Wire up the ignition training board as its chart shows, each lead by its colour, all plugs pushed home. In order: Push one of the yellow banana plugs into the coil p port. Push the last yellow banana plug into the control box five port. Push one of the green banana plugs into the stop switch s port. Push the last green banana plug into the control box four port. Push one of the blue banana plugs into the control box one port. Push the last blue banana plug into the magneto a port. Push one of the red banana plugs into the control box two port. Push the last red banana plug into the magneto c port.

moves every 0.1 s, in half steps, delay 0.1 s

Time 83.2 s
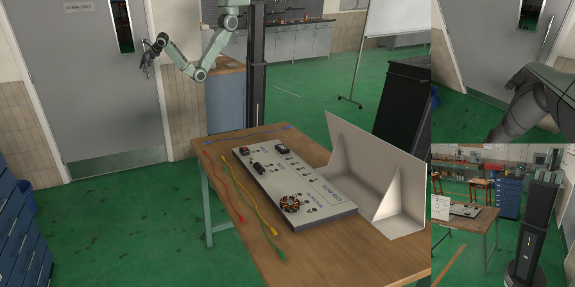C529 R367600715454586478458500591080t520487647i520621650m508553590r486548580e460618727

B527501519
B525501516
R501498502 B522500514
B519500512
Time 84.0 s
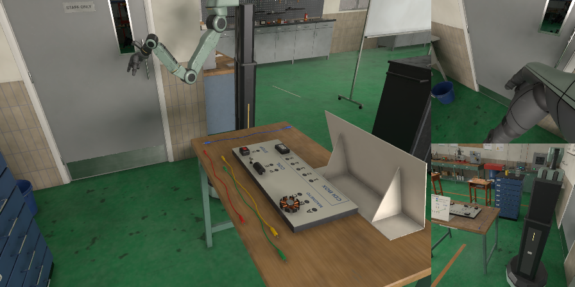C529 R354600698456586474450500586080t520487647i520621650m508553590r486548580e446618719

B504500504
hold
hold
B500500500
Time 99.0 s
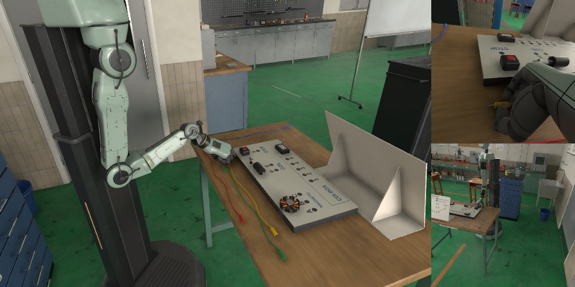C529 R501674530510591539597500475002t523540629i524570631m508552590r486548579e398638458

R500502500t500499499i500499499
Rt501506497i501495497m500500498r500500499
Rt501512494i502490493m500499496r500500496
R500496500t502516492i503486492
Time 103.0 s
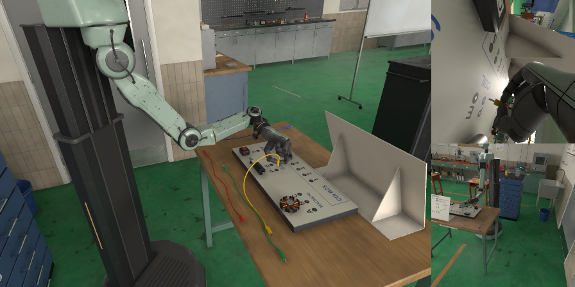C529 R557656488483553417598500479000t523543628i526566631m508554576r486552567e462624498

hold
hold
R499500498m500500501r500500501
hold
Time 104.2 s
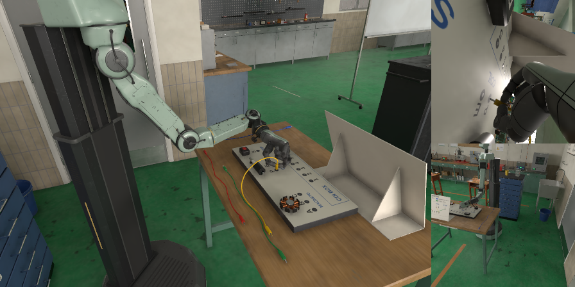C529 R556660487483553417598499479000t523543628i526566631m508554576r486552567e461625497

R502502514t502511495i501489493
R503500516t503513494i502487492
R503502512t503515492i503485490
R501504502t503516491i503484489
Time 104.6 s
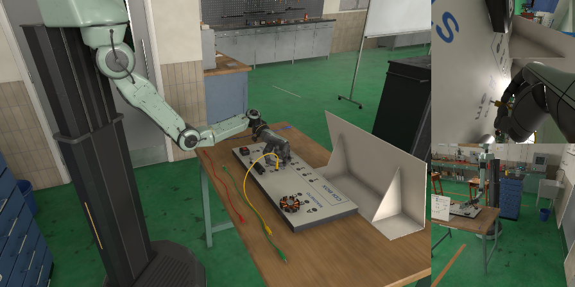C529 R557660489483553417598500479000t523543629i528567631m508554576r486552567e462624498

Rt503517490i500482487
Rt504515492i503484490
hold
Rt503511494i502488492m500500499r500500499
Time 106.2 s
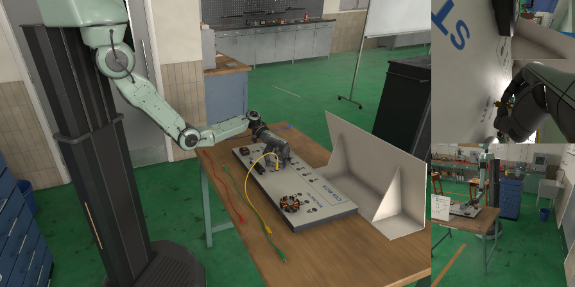C529 R557662489483553417598499479000t523542628i525567631m508554576r486552567e462624498

hold
hold
R500508500i503484489
R500504500t502508496i502492495
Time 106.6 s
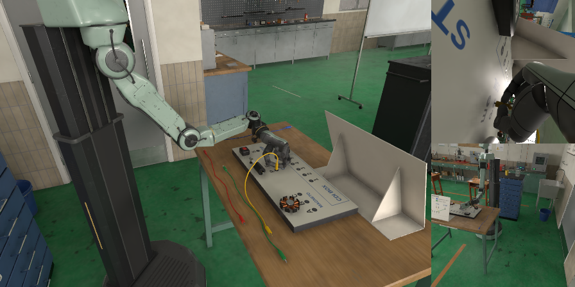C529 R557662489483553417598499479000t523543628i525567631m508554576r486552567e462624498

R498500499t500499500i499500500
R497492497506500500500i499501500
R497482497514500498500i499501500
R496476495518500497500t500499500i500501500
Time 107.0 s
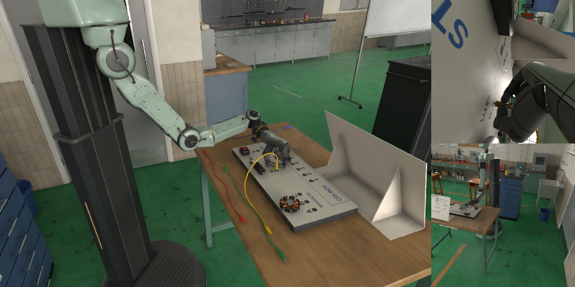C529 R556661489483556419598500480000t523542629i525568631m508554576r486552567e461625497

R496478495516500497500t500498500i500502500
R499486496510502497500t500497500i500503500
Rt500499500m500500501r500500501
R500500500500500500500i499503500m500499506r500498505
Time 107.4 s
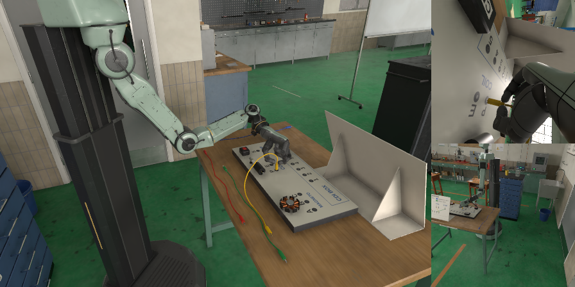C529 R556657489484565425598500479004t523540628i524570631m508554576r486552567e459626495

Rt499503500i500497499m500498514r500496512
Rt499506500i500494499
R500500500i501495500
Rt500504500i501495500
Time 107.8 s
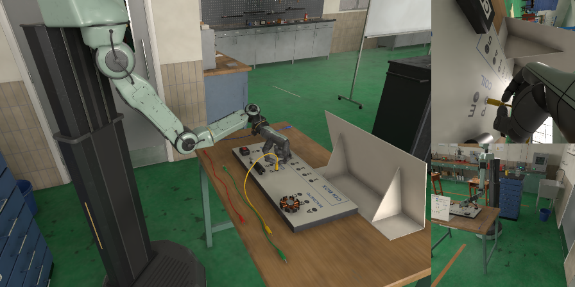C529 R556657489484564425598500479000t522543628i524568630m508552589r486548579e459626495

Rt500499500i500499500
Rt501505497i501493496m500500498r500500499
Rt502512492i502487491m500499496r500500496
Rt503518489i504483488
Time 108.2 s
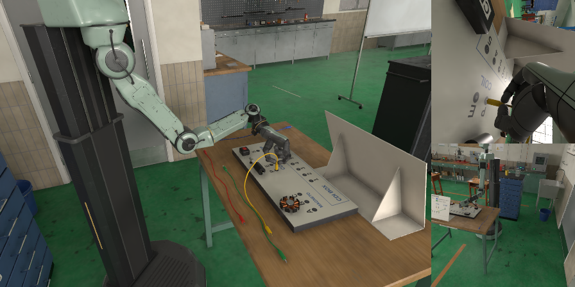C529 R556658489484564425598500479000t522544629i525567631m508552589r486548579e459626495

Rt503518490m500500496r500500496
Rt503518490i504482488m500500496r500500497
R500502500m500500496r500500497
R498506501m500500496r500501497
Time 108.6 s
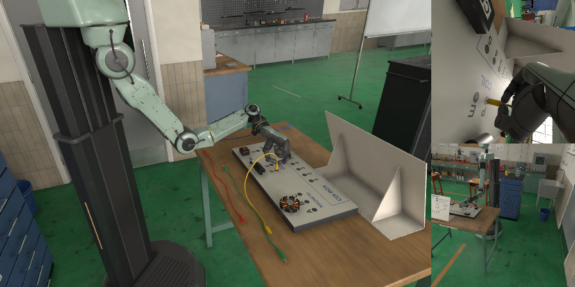C529 R556658489484564425598500479000t522544628i524567631m508552583r486548574e459626495

R496512501m500500496r500501497
R496520499
R498526499i504481488m500500497r500501497
R498526499
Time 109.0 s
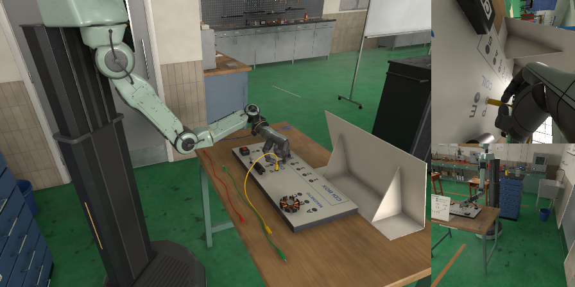C529 R556659489485565425598499479000t521545628i524567631m508552579r486549571e459626495

R498524499m500501498r500501498
R496522499
Rt504518490m500502499r500502499
hold
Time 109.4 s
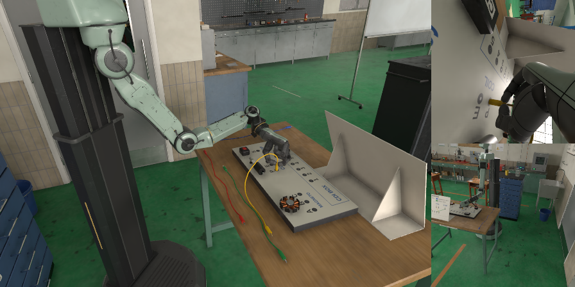C529 R556660489485565425598498479000t520545628i524567631m508554576r486552568e459626495

hold
R498510499499500502500
R500502500500500500500i504481488
R500500500t504512494i503488492m500499502r500499502
Rt502500498i500500497m500500507r500497508
R500502500t501492501i498509499m500497510r500498507
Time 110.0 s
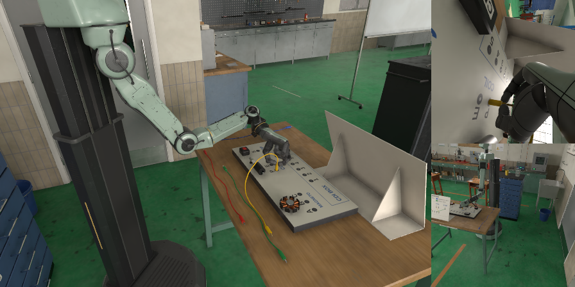C529 R556659489485565426598498479000t522545628i526567632m508553577r486551569e459627495

Rt500489502i498511499m500499510r500497509
Rt500490502i498511501m500500503r500499506
Rt500496500i499504500m500500503
Rm500500502
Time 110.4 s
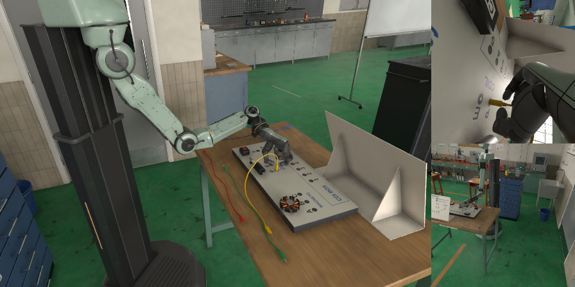C529 R556660489485565425598498479012t522535629i523579630m508552587r486548579e459627495

R501496502i500499500
R504482520i500499500
R507462540
R511442559501500498500
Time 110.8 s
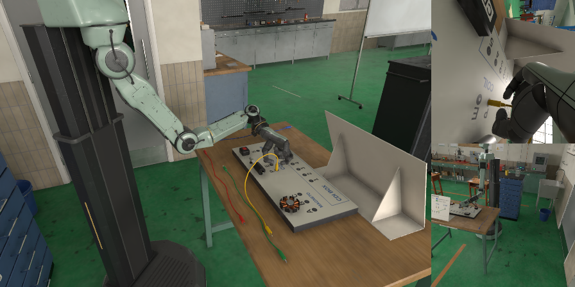C529 R557657492485565425598498479011t522535629i523578630m508552589r486548580e461625497

R512432567505500494500
R506436548515500479500
R497446518526502461500
R485452486532506453500
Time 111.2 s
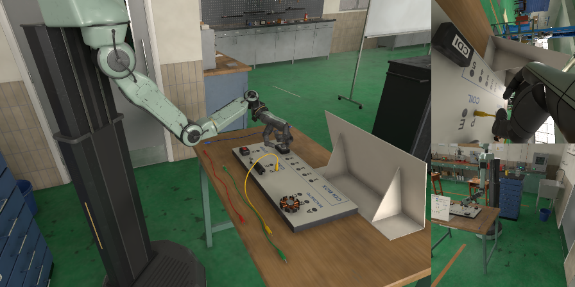C529 R559643504494572431597488479011t522535629i523578630m508552589r486548580e461624501

R479452463532508453500
R475456449531510456500
R474460441533514455500
R471466429533516455500
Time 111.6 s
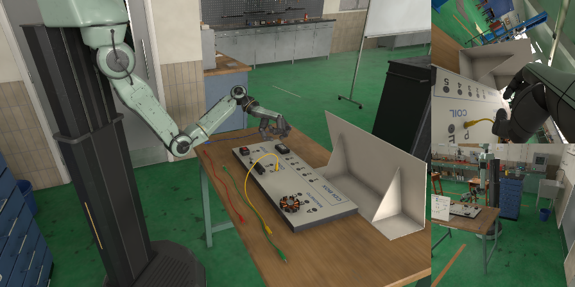C529 R555633497519585451586462466011t522535629i523578630m508552589r486548580e448632491

R466472418531520457500
R463478411532524461500
R462484405533526463500
R461492403533530465500
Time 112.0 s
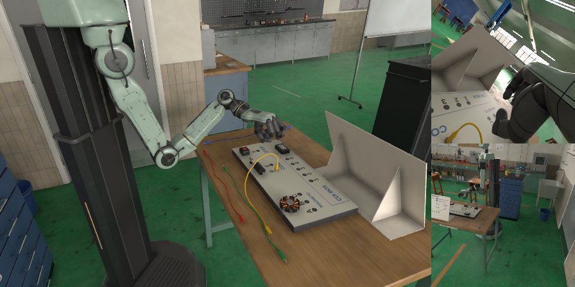C529 R549627480540587470564450442011t522535629i523578630m508552589r486548580e435637480

R461496403532534468500
R462502405531536470500
R462508405531538472500
R462514407531542476500
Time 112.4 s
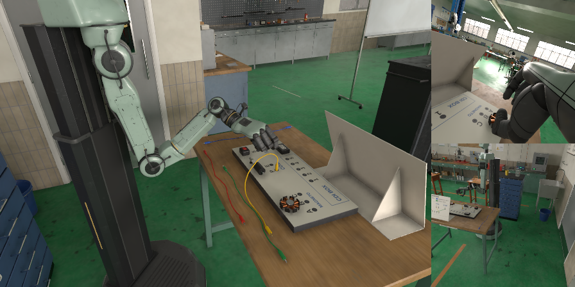C529 R541626459554581480534456417011t522535629i523578630m508552589r486548580e424639473

R463522411529544479500
R467532416528546481500
R469544422527548486500
R473556429526550490500
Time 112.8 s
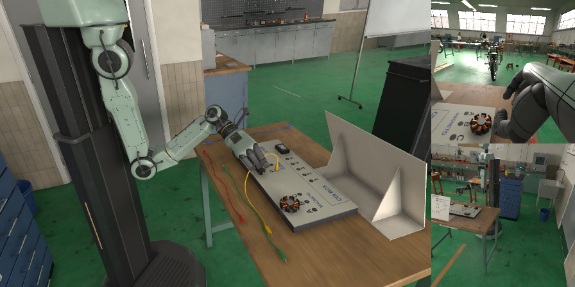C529 R533631440561577480498475403011t522535629i523578630m508552589r486548580e421640471

R477568436526552495500
R482576445523554500500
R484580453521554502500
R487580462518552505500
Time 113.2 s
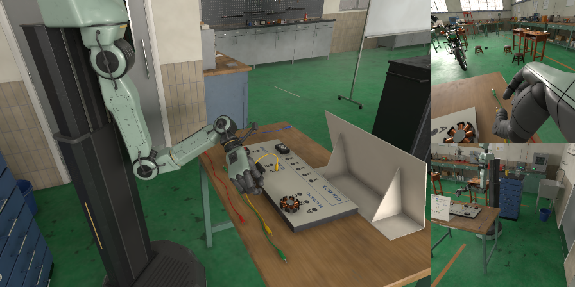C529 R528647426555579471460495409011t522535629i523578630m508552589r486548580e428639471

R492576471512548507500
R497564484508532506500
R498552494504516505500
R498528499501506504500
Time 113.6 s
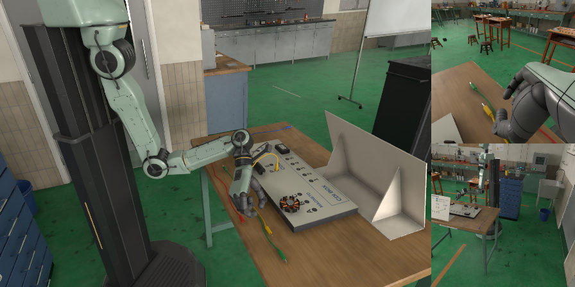C529 R526663420542583464434500424011t522535629i523578630m508552589r486548580e436638470

R498508501
R500500500
hold
R503502497
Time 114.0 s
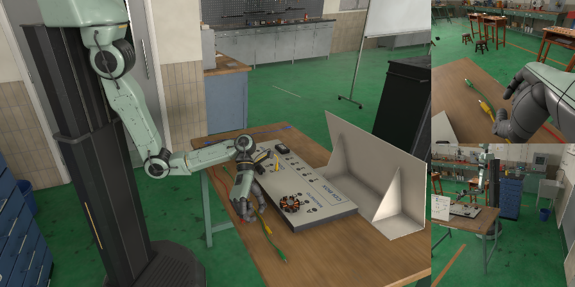C529 R526665420541584463433500425011t522535629i523578630m508552589r486548580e437637470

R516512485500498500500
R529522471500494500500
R531524470500494500500
R526522474500496500500
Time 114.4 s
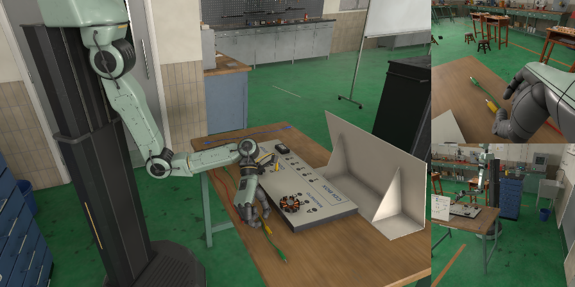C529 R531669415542584465436500423011t522535629i523578630m508552589r486548580e440637469

R516520483
R508520491500498500500
R505518496
R502514499
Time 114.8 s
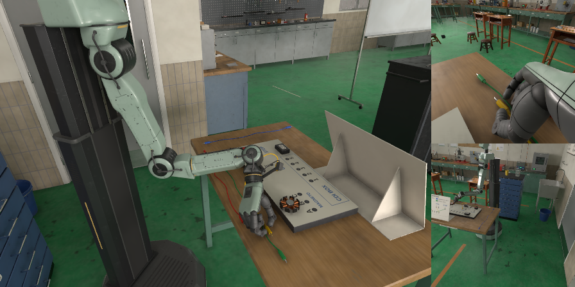C529 R534674412542584465437500423011t522535629i523578630m508552589r486548580e441636468

R500508500
hold
hold
Rt500501500i500500501
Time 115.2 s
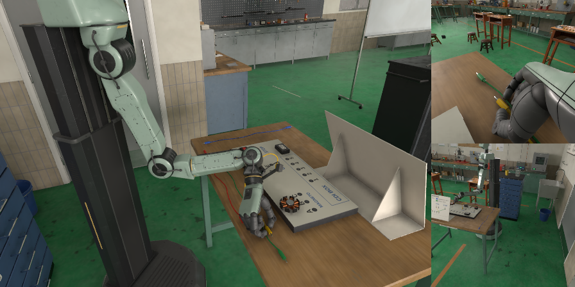C529 R534674412542584465437499423011t522535629i524577629m508552589r486548580e441636468

Rt500504500i500496501
hold
R502506501t500504500i499501501
hold
hold
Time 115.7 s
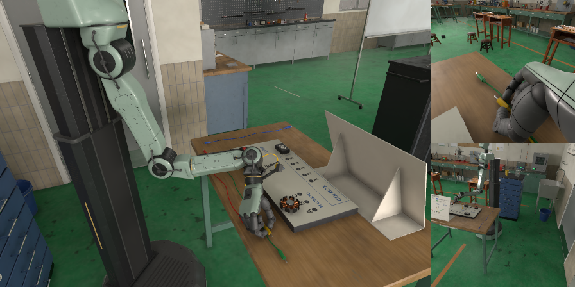C529 R534674412542584465437499423006t522539629i524576630m508552589r486548580e441636468

Rt500501500i500502501
Rt500501500
hold
Rt500502500
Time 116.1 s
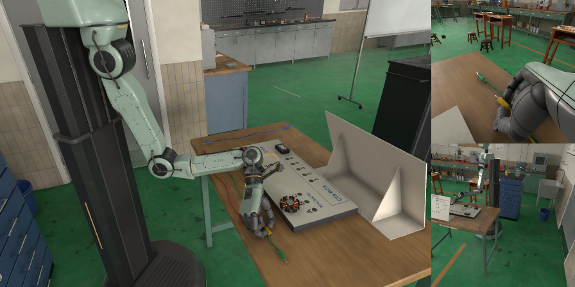C529 R534674412542584465437499423005t522540629i524577629m508552589r486548580e441636468

Rt500503500
hold
hold
Rt500502500
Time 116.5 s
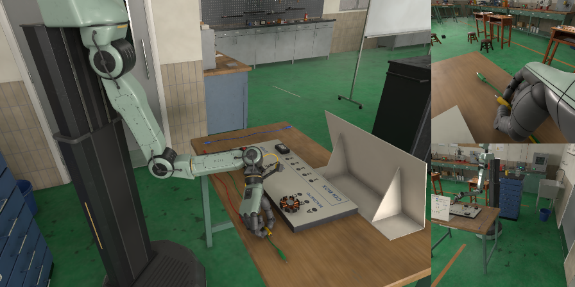C529 R534674412542584465437499423003t522543629i524577629m508552589r486548580e441636468

Rt500502500
R500506500t500502500
Rt500498500
Rt500505497i500494499m500500498r500500498
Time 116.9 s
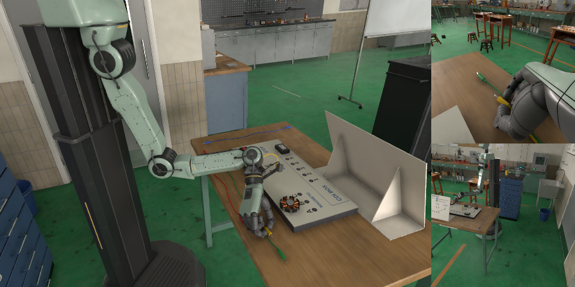C529 R534674412542584465437499423001t523544629i524577629m508552589r486548580e441636468

R500504500t501512493i502488495m500500496r500500496
R500498500t502517490i503484493
R501488502t502515492i503486493m500500496r500500496
R501476502t502513493i502487494m500500496r500500497
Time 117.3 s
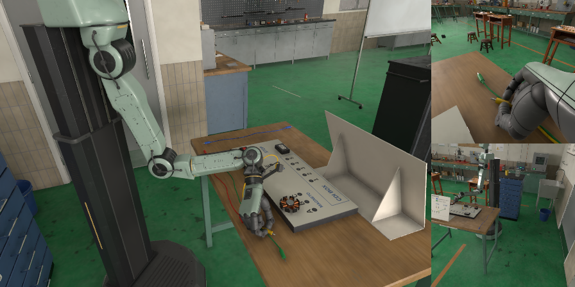C529 R534674412542584465437500423000t522547627i525573629m508552586r486549576e441636468

R500468500t502509496i501491497m500500496r500500497
R499464498t501504498i500495498m500500496r500501497
R502462499m500500496r500501497
R500476500m500500496r500501497
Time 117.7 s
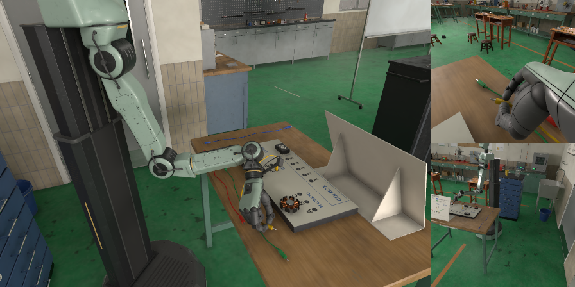C529 R534667412542584465437500422000t522548627i524573630m508552580r486549572e442636468

R500492500t501507497i501493497r500501497
Rm500501498r500501497
hold
Rm500502499r500502498
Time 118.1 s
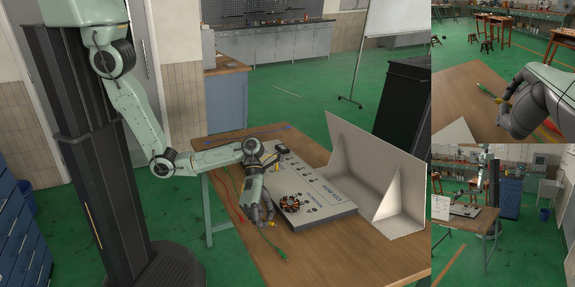C529 R534665412542584465437500422000t522548628i524573630m508553577r486550568e443636468

hold
hold
R498472501497492497500
R499442504494484493500
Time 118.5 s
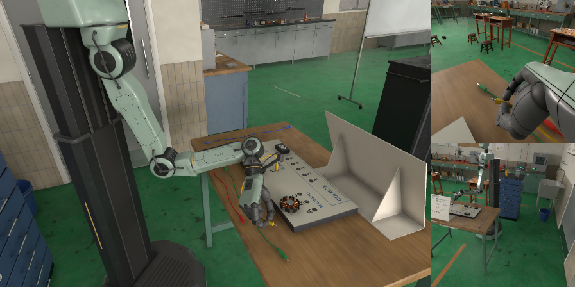C529 R534664412543584465437500422000t522548628i524573630m508554576r486552567e441636468

R502424514489472491500
R505414526483460491500t501509495i502491496
R508410535479456492500t501511494i502489495
R512412542476454495500t502512493i502488494
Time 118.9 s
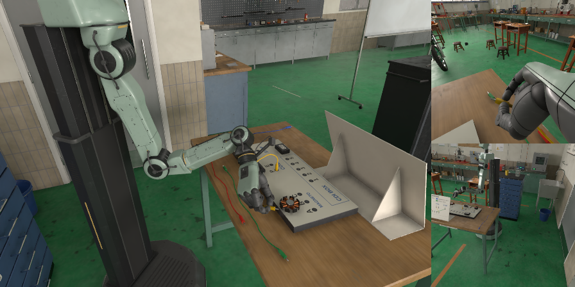C529 R535646417556577470458494409000t522548628i524573630m508554576r486552567e432638470

R516412547472456496500t502514492i502486493
R518414553470458498500t502516491i503484492
R522422562469458501500t502517490i503484491
R525432572468458503500t503518490i504483490
